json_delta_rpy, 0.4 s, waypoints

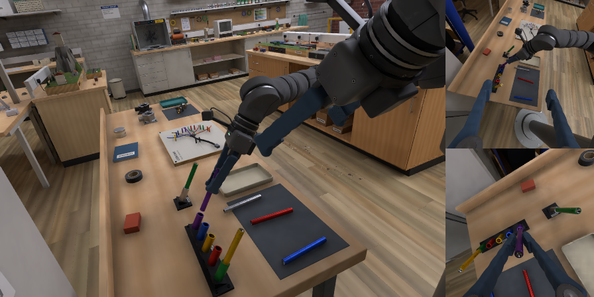R 621 -9 129, 46 34 -82, 38 -91 -16, 12. L 406 132 359, 45 -51 -73, -73 -68 3, 124. Camera 405 497 524, 29 -83 -47, -96 -28 -10

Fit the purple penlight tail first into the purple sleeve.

{"right": {"position": {"x": 0.8, "y": 2.0, "z": -4.2}, "rotation": {"roll": 0.4, "pitch": -0.4, "yaw": 0.0}, "grip": 0.00}, "left": {"position": {"x": -0.1, "y": 0.0, "z": 0.0}}}
